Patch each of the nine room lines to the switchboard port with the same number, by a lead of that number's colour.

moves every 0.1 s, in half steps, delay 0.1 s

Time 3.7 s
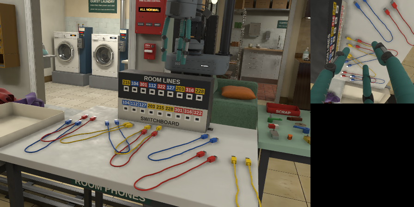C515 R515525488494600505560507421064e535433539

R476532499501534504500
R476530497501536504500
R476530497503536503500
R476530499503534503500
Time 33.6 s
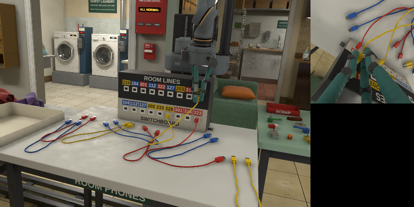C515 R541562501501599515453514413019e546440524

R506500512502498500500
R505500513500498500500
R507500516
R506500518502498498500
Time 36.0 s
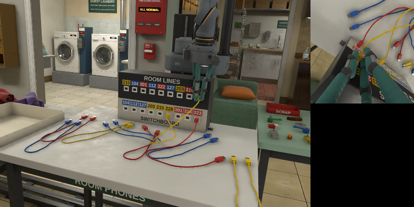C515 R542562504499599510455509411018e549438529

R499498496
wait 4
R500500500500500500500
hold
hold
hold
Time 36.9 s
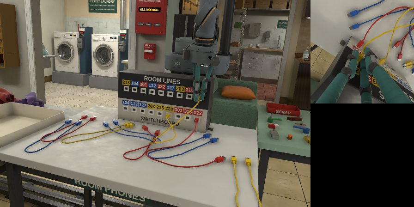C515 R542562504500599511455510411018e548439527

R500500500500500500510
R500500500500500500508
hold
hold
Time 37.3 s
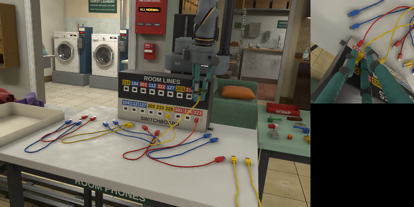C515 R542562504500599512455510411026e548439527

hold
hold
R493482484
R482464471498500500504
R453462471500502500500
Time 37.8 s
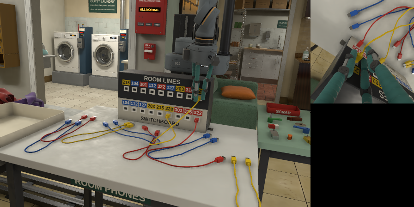C515 R541560503500599511455510411026e548438528

R423474476502504500500
R406496481502506498500
R401520484503510497500
R413548486504512499500
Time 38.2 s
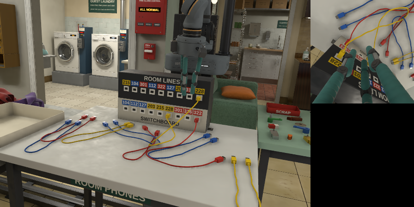C515 R527555498500599512453511413030e539438527

R429572488504512499500
R445584490504510499500
R455586492502510500500
R463578494502508500500
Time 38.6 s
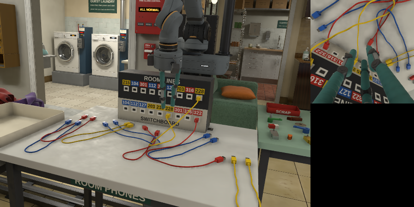C515 R510569495504599516446516417030e523449515

R470566495500506500500
R479548495
R484530496
R492514498
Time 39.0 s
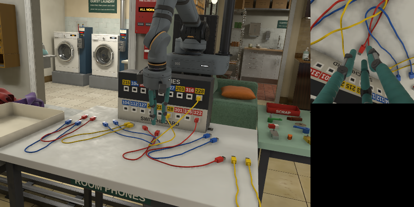C515 R503584494505598517442517420030e514460507

R498506500500500502500
hold
hold
R493480511500494500500
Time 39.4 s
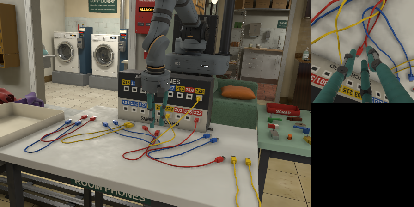C515 R502586494504598517442516420030e514461506

R487464522500488500500
R484466527500478500500
R484478527500468500500
R484490525502464500500
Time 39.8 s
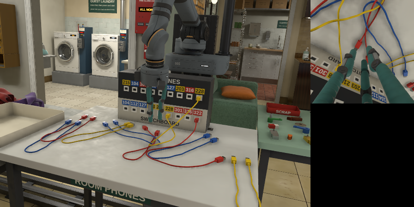C515 R500580498502599517450516415030e514456510

R484498525502462500500
R484504523502462500500
R484512523502462500500
R485520521502462500500
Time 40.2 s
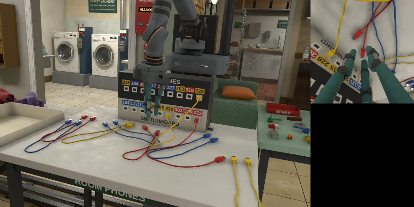C515 R496579504497598517479516404030e513454513

R485526519502466500500
R488528516500474500500
R493526513500482500500
R496514507
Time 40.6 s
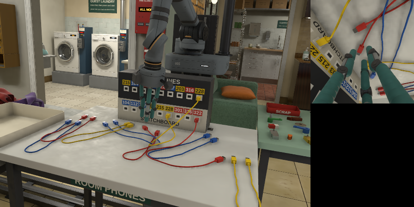C515 R494584507493598517501517401030e510456512

R500504502
hold
hold
R500510500
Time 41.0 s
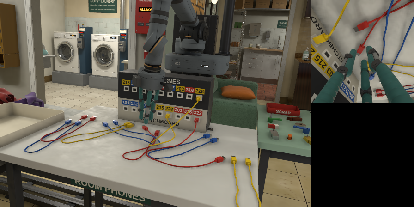C515 R493586508493598517505517402030e510458511

R500520498
R500524498500502502500
R498522498500504502500
R500520498
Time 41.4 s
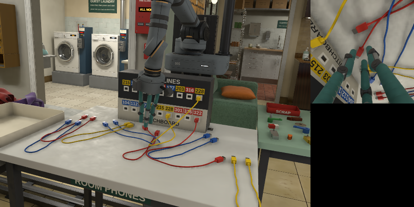C515 R493591508492598517503517402030e509462509

R500518498
R500516500
R498514500
R498512500
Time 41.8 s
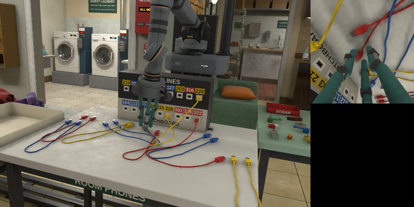C515 R493595508492598517503517402030e508465508

R500508500
R500504500
R500500500500500500480
R500500500500496500500
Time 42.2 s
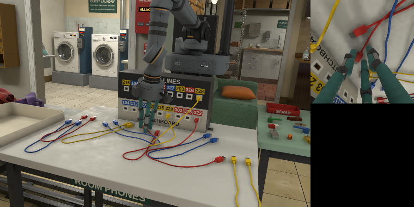C515 R493596508492598517503517402030e508466507

R502500500500494500500
R502500500500496500500
hold
hold
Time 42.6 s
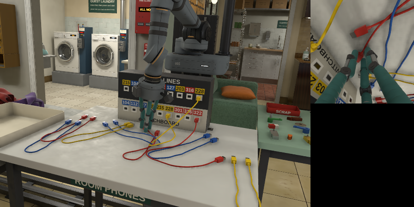C515 R493596508492598517506517402021e508466507

hold
hold
hold
hold
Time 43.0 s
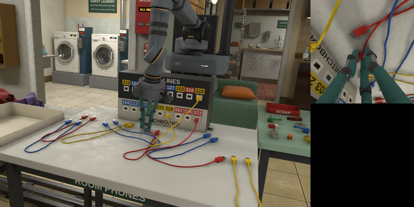C515 R493596508492598517505517402019e508466507

R502478500
R504452499500504500500
R511430498500516500500
R520422501500528498500
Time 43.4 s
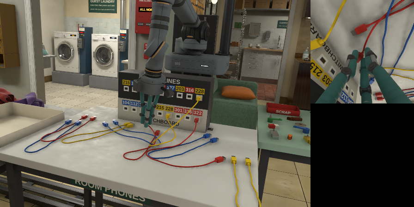C515 R494586507492598517500517401019e511458511

R538432496503534495500
R553448492503534495500
R564468488503534497500
R573484488503536497500
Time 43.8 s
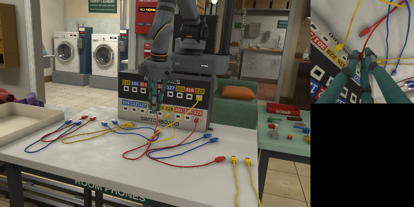C515 R505574506499598519476518405019e519449515

R579494485501536496500
R582500484501534496500
R579510487501526496500
R571520487500516498500
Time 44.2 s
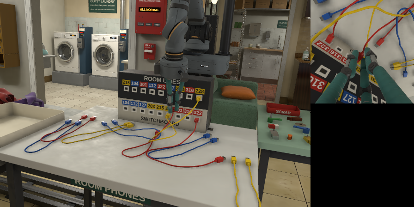C515 R520574503505598520455520413019e526449514

R551532491500508498500
R531540497
R515536505
R510526510
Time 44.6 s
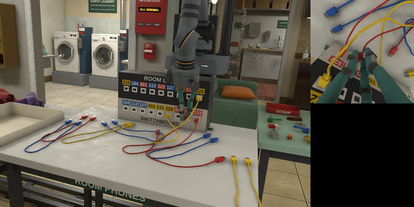C515 R530581502507598520450521416019e532454508

R505514507
R502504502
hold
hold
hold
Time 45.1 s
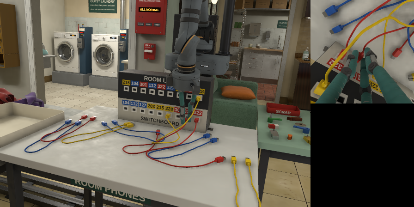C515 R531584503507598520451521416019e532456507

hold
R500500502
R500500508
R502500511502500500500
R504500511
R504500509
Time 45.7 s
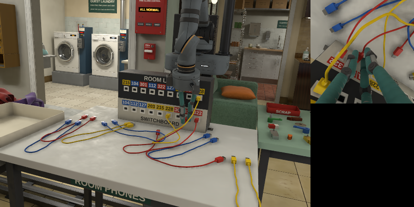C515 R531584504507598520450521416019e532456507

R504500509500498500500
R506500512500496500500
R506500512500496500500
R505500513
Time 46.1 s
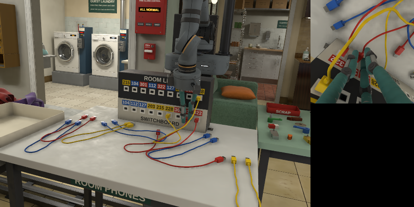C515 R532584506506598520452521415019e533455508

R507500516
R506500518
R508500520
R509500525
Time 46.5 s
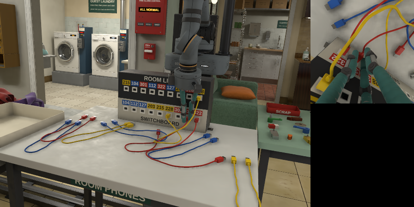C515 R532584507506598519452519414019e534454508

R510502527
R508502527
R510500527
R512500529
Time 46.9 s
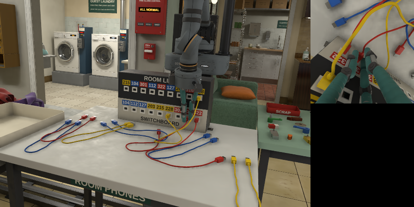C515 R533584508505598518452518414018e534454509

R511500531
R513500534
R514502536509500498500
R516502538
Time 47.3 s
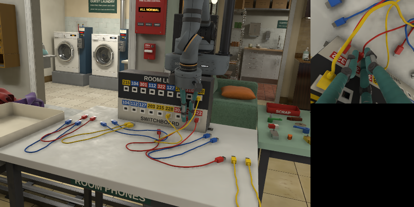C515 R533584508505598517452517414018e534453510

R515500540
R516500545
R518500547
R503496507500500500500
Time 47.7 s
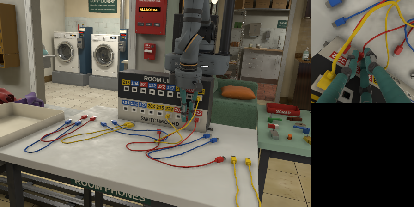C515 R533584508504599516453516413018e535453510

hold
hold
hold
hold
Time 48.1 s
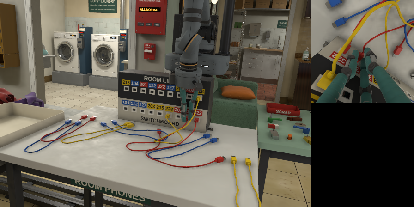C515 R533584508504599516453516413018e534453510

hold
R503498505
R500498500
R497498493
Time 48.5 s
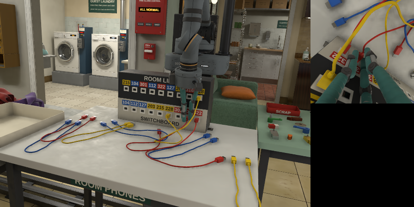C515 R533584508504599516453516413018e534453510

R497496493500500500500
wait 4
R500500500500500500500
hold
hold
hold
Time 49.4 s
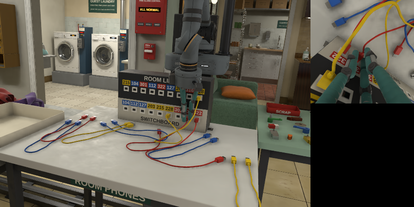C515 R533584508505599516453517413018e534453509

R500500500500500500510
R500500500500500500506
hold
hold
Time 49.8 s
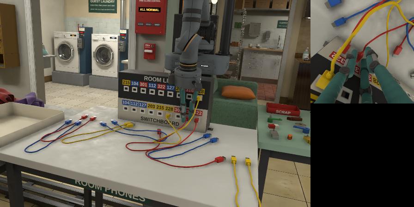C515 R532584508505599516453517413024e534454509

hold
hold
R497484487
R490468473500500502506
R480466471498496502500
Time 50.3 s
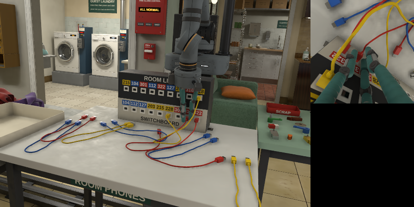C515 R532581506505599516453517413025e534451511

R468474476498492502500
R448484486500488502500
R429494496500482502500
R422506501498480502500
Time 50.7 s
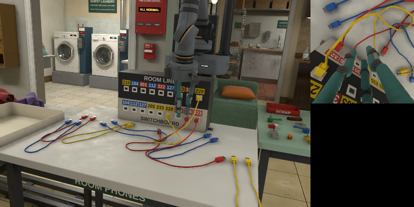C515 R523576502502599516459515410030e529450513

R423518503497480503500
R440532501497482503500
R461538499498486502500
R480534499
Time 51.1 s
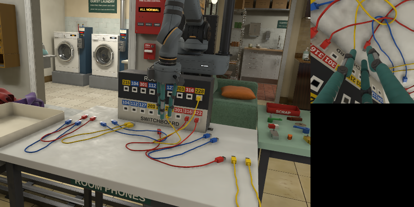C515 R509580502499599514471513405030e520453512

R490526500500498502500
R496514499
hold
hold
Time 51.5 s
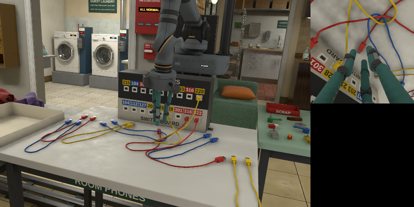C515 R506586502498599514474513404030e517457509

hold
R497510503500504500500
R497520505500508502500
R497524505500510502500
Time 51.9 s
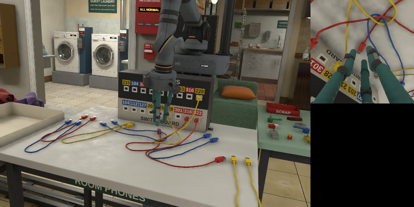C515 R506588503498599514472513405030e516459508

R499524504500510502500
R497522503500508500500
R500520502500504500500
R498516502
